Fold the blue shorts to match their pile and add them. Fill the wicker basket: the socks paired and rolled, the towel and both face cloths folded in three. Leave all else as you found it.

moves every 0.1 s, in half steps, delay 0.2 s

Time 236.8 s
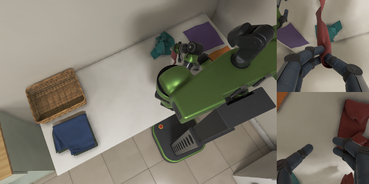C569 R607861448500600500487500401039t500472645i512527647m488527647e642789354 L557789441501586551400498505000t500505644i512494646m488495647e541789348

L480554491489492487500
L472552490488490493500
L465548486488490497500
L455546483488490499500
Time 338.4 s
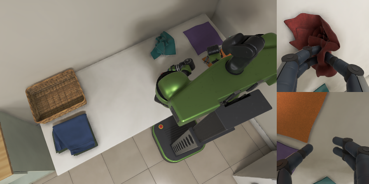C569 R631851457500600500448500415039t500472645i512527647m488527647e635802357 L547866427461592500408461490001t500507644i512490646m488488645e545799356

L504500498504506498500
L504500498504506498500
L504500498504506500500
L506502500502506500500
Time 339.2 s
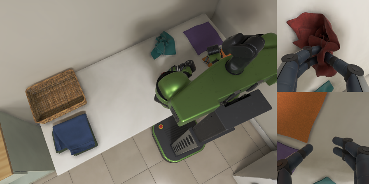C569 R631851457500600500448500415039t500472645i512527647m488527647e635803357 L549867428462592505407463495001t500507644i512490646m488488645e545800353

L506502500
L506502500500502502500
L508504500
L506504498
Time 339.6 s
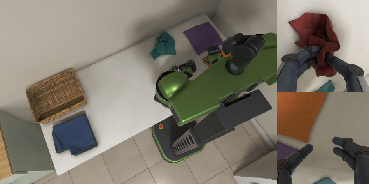C569 R631851457500600500448500415039t500472645i512527647m488527647e635803357 L550867428462592505408462496001t500507644i512490646m488488645e546800354

L506504498500500502500
L506504498
L506502500500500502500
L506504500
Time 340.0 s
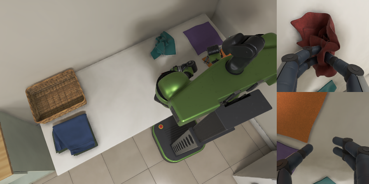C569 R631851457500600500448500415039t500472645i512527647m488527647e635803357 L551868428461592506408461497001t500507644i512490646m488488645e547799355

L508504500500502502500
L508504498
L508504498500500502500
L506506498
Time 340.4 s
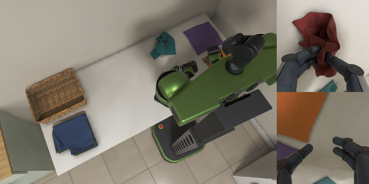C569 R631851457500600500448500415039t500472645i512527647m488527647e635803357 L552869429460591506408460497001t500507644i512490646m488488645e548798356

L506506500
L506506500498500502500
L506506500
L506506498500498502500
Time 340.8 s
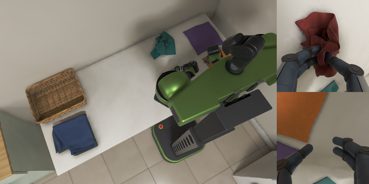C569 R631851457500600500448500415039t500472645i512527647m488527647e635802357 L554870429459591505409459497001t500507644i512490646m488488645e549798358

L506508498500498502500
L506508498
L506508500500498502500
L506506500500498502500
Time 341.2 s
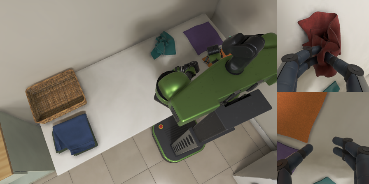C569 R631851457500600500448500415039t500472645i512527647m488527647e635803357 L555872429458590504409458497001t500507644i512490646m488488645e551797360

L506506500498498504500
L504506498498496504500
L504506500495492510500
L504506500495488514500
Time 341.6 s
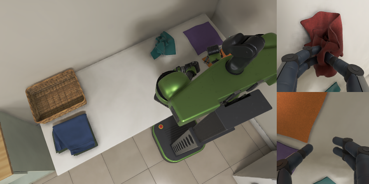C569 R631851457500600500448500415039t500472645i512527647m488527647e635802357 L556873429456590503410456496001t500507644i512490646m488488645e553795362

L506502502493484518500
L504502500493486516500
L502498498495488512500
hold
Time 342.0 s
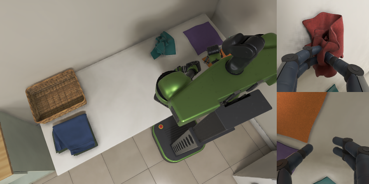C569 R631851457500600500448500415039t500472645i512527647m488527647e635803357 L557874430450586498414450492001t500507644i512490646m488488645e560789372

L496496494
Le504492508
hold
hold
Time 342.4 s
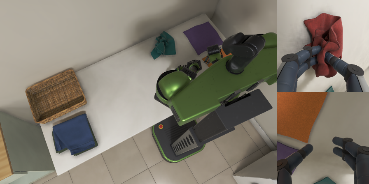C569 R632851457500600500448500415039t500472645i512527647m488527647e635802357 L557874430445584493417445489001t500507644i512490646m488488645e567778383

hold
L500498498
hold
hold
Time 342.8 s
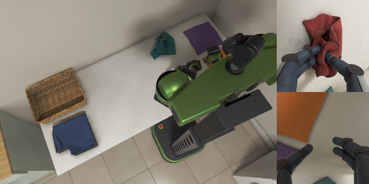C569 R631851457500600500448500415039t500472645i512527647m488527647e635802357 L557874430446584493417445489001t500507644i512490646m488488645e567777383

hold
hold
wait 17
L502498500500502496500t500479487i500519491m500514494
L502496498500504492500t500507501i500493501m500490503
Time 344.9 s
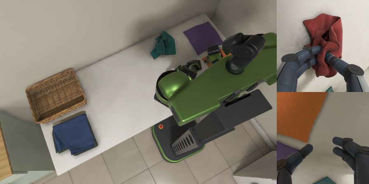C569 R631851457500600500448500415039t500472645i512527647m488527647e635802357 L557874430446584493417445489001t500507644i512490646m488488645e567777383

L500496496503506488500t500541505i500461503m500462504
L498494494505506486500t500550503i500451501m500453502
L498494496505506484500t500546499i500458499m500462499
L500494496503504486500t500524496i500479496
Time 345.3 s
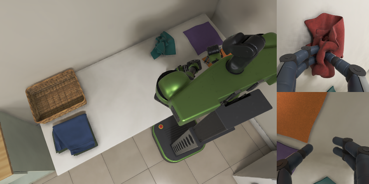C569 R631851457500600500448500415039t500472645i512527647m488527647e635802357 L558874430449586494415449490022t500518646i512480648m488476648e562785376

L500494498501502488500m500493498
L500496498501500488500t500502499
L498496500501498486500i500499500
L498496498501498484500
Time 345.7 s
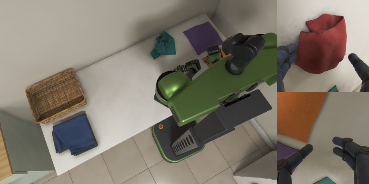C569 R631851457500600500448500415039t500472645i512527647m488527647e635802357 L558873430456590497410456492105t500562646i512440647m488440647e556792368

L498494498501500482500
L496494498501502482500
L496492498503502480500
L494490498503502480500
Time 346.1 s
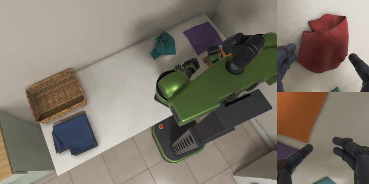C569 R631851457500600500448500415039t500472645i512527647m488527647e635802357 L558873430465594497407465491106t500562645i512439647m488439647e553794364

L494488498503502480500
L494486500503502480500
L492484500501502482500
L492482498501502484500
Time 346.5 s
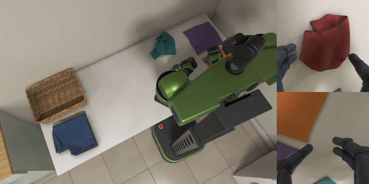C569 R631851457500600500448500415039t500472645i512527647m488527647e635802357 L558871430477597499403477492106t500562645i512439647m488439647e548797359

L490480497501502484500
L490480497503502486500
L488478497503502486500
L490478497501502488500
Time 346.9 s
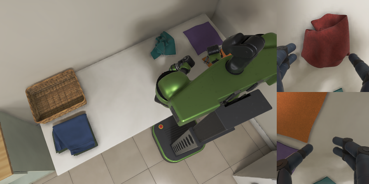C569 R631851457500600500448500415039t500472645i512527647m488527647e635802357 L557868430487599499401487493106t500562645i512439647m488439647e544799355

L490476497501502488500
L490476497501502490500
L490474497501502490500
L490474497500502492500
